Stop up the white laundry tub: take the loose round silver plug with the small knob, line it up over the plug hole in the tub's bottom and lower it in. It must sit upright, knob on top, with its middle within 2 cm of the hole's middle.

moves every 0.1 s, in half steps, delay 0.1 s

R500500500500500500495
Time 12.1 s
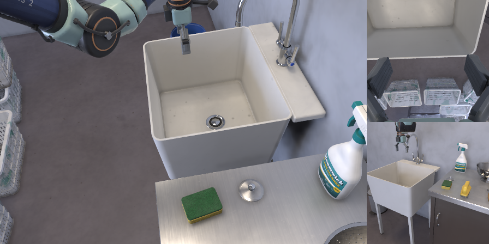C552 R492641441500600500515500401096e450581377

R506502487
R513506468500500500491
R523514442
R532518418500500500494
R539522403
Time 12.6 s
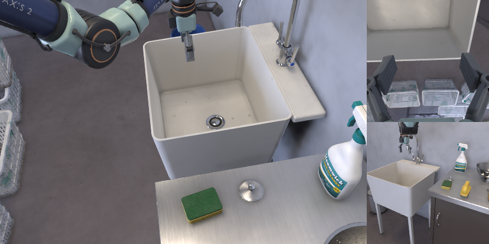C552 R496643431500600500515500401084e450584372

R539524403500500500494
R539524401
R539524401498500499494
R541524402
R541526402498500499494
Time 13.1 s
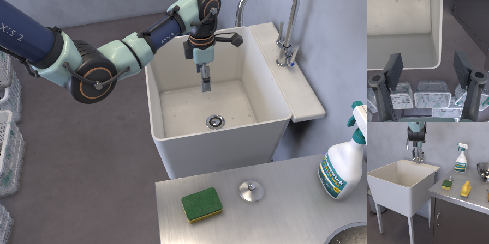C552 R507649405500600500515501401070e449592356

R540528405
R539530403498500499494
R539530403
R540530405499500498494
R540534405
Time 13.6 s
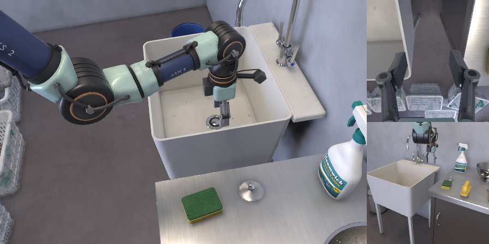C552 R518657378499600500515500401058e449594346

R536536404500500500495
R538536407
R540540407498500499494
R538542411
R535544415
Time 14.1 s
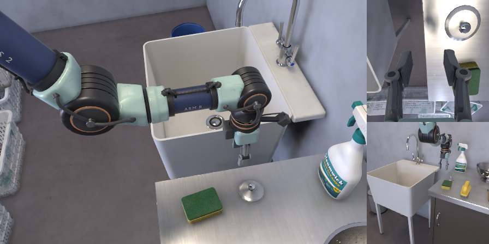C552 R528668352499600501515501401043e455593338

R529540429
R522528452
R512516474
R505506491
hold
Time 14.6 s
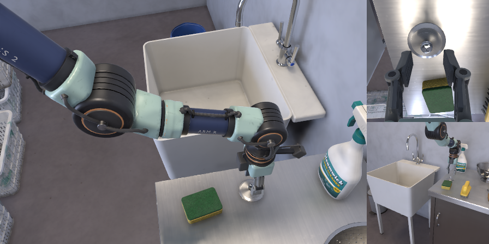C552 R534676338499600500515500401043e464589334

R502500501
hold
hold
R501506502
R501516504
R501524504
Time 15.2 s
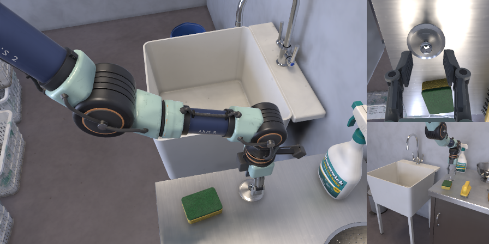C552 R534676338500600500515500401043e464588334

R499532502500500500492
R501528502
R501520502
R500510500
hold
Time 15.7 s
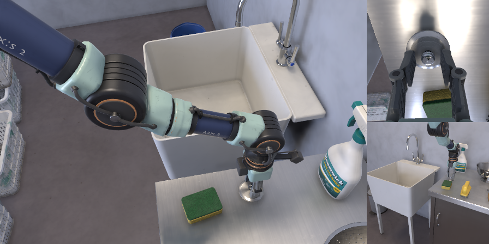C552 R535683339499600500515500401035e470584334

hold
R500500500500500500465
hold
hold
hold
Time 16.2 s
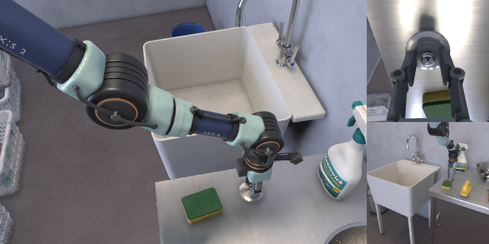C552 R534684339500600500515500401028e470584334

hold
hold
hold
hold
R499486502
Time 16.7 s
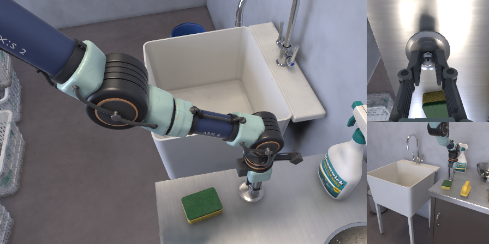C552 R534684339500600500515500401018e470584334

R494468505
R472452511
R448442520
R423452529
R410472536
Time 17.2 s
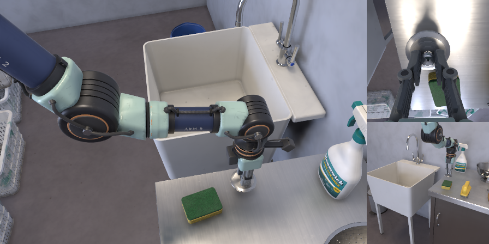C552 R527672342500600500515500401018e456593334

R403486538
R403492538
R403496538
R411498534
R432500526
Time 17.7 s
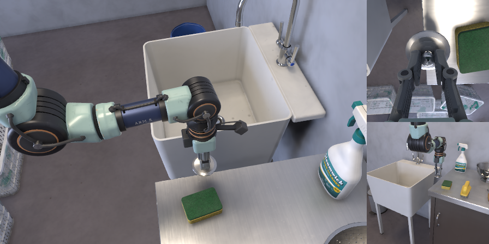C552 R501669352500600499515499401018e430600333

R455502518
R481500509
R493500502
hold
hold
B501502500
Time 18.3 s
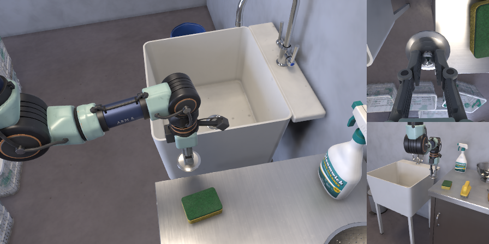C552 R493669355500600500515500401018e421601331

B503509500
B507518500
B511528501
B514537501
B517545501
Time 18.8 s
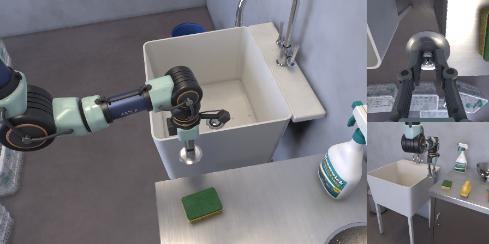C552 R494669363500600500515500401018e423601339

B520552501
B522556501
B523559501
B524562501
B524563501
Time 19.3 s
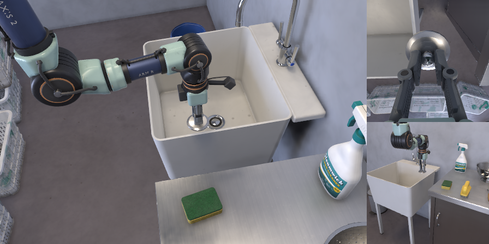C552 R501669393500600500515500401018e429601368

B523563501
B523560501
B521555501
B519550501
B516543501
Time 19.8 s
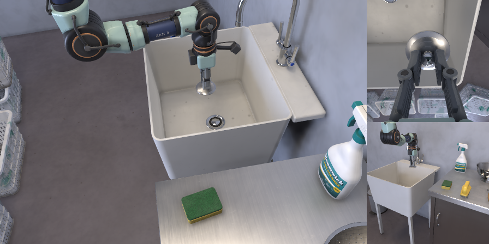C552 R508669428500600500516500401018e437601403

B514536501
B510526501
B507518500
B503509500
hold
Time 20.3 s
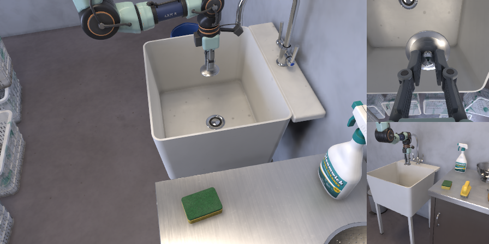C552 R512669447500600500516500401018e441601422

hold
hold
hold
hold
R500502500
R500508500e500510500
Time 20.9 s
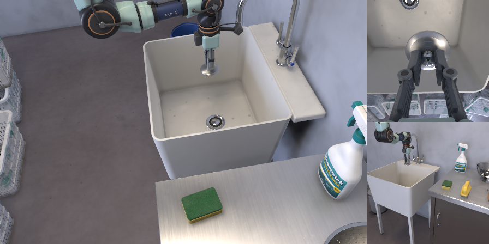C552 R512669447500600500516500401018e441601422

R500518500e500520500
R500526500e500528500
R500532500e500534500
R500540500e500540500
R500546500e500542500
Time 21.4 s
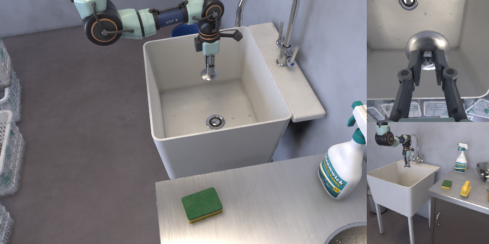C552 R512676448500600500516500401018e441606423

R500554500e502542501
R500548500e500542500
R500538500e500540500
R500538500e500540500
R500542500e500540500
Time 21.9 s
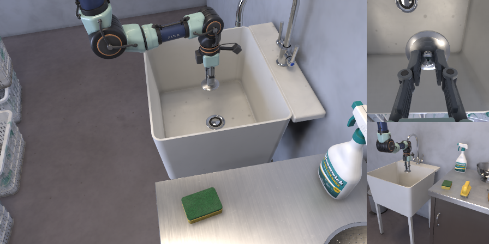C552 R512689448500600500516500401018e441618423

R500540500e500540500
R500540500e500542500
R500540500e500542500
R500540500e500542500
R500542500e500542500
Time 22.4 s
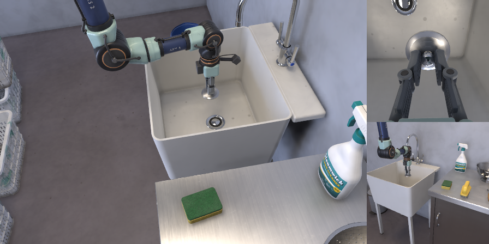C552 R512700448500600500516500401018e441629423

R500540500e500542500
R500540500e500540500
R500542500e500542500
R500542500e500542500
R500538500e500540500
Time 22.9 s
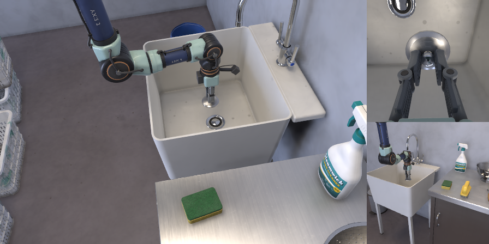C552 R512711448500600500516500401018e441640423

R500540500e500540500
R500538500e500540500
R500540500e500540500
R500540500e500540500
R500538500e500540500
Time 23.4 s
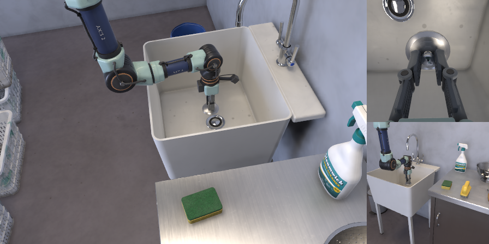C552 R512722448500600500516500401018e441651423

R502540501e500542500
R500540500e500542500
R500540500e500540500
R500540500e500540500
R500540500e500542500
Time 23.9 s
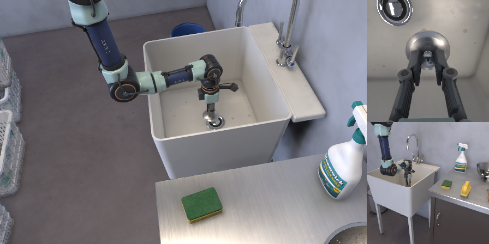C552 R512734448500600500516500401018e441662423

R500536500e498542499
R500530500e498542499
R500522500e498532499
R500514500e500518500
R500506500
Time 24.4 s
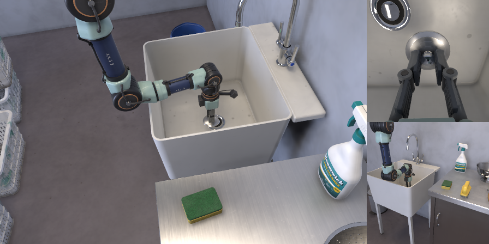C552 R512742448500600500516500401018e441673423

hold
hold
hold
R506510516
R510524536
R518540559
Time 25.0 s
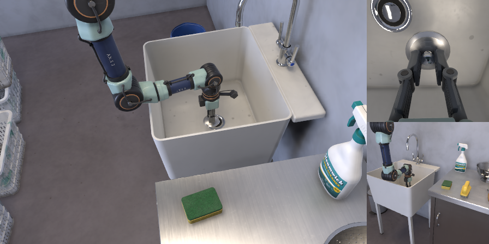C552 R513744450499600500516500401018e442674423

R520552573
R521562571
R516566559
R511566541
R507562527
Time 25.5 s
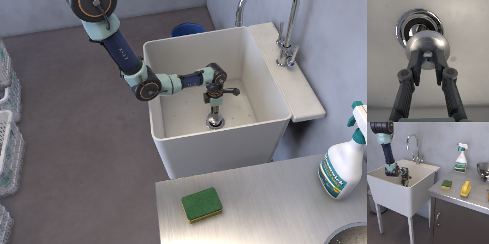C552 R518760467499600499516499401018e456672431

R504552514
R502540507
R499530502
R500518500
hold
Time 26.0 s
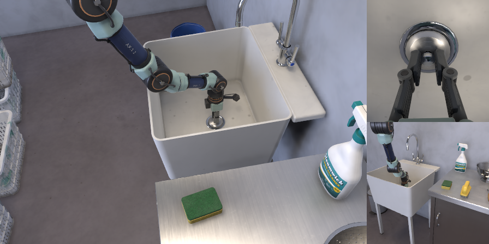C552 R519771470500600500516500401018e465669438

R499508498
hold
hold
R499508498500500500520
hold
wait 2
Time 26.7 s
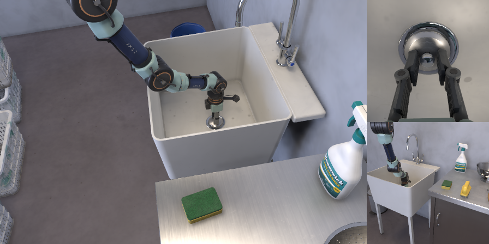C552 R518772470499600500516500401030e466668438

hold
hold
R500488500500500500514
R500468500
R496442501500500500528
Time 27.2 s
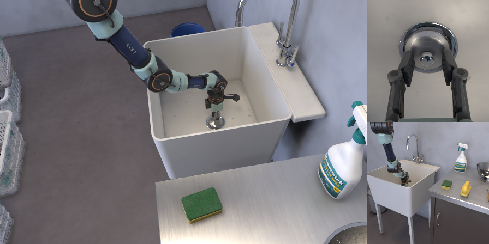C552 R519770470499600500516500401041e465668438

R490414499
R482400497500500500525
R476400495
R476414497499500502524
R480440498
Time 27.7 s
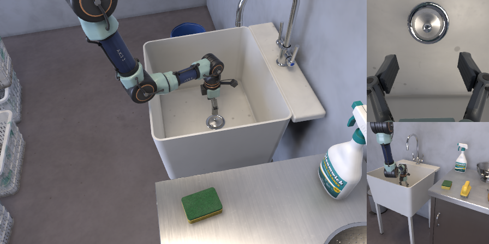C552 R514746469500600500516500401083e452673430

R488466499
hold
hold
R500500500
hold
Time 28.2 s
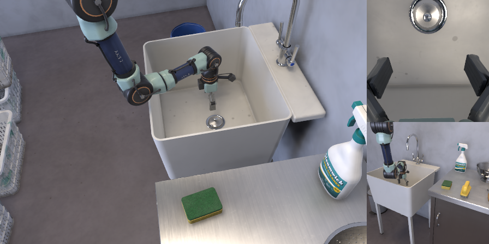C552 R512740469499600500516500401096e448673428

hold
hold
hold
hold
hold
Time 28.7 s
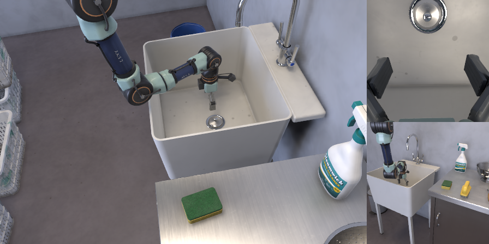C552 R512740469499600500516500401096e448673428

hold
hold
hold
hold
hold
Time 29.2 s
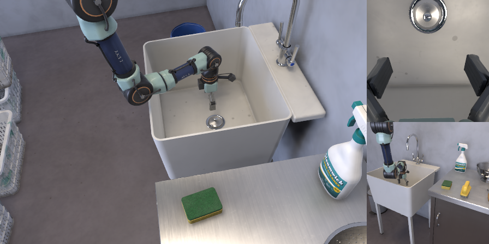C552 R512740469499600500516500401096e448673428

done
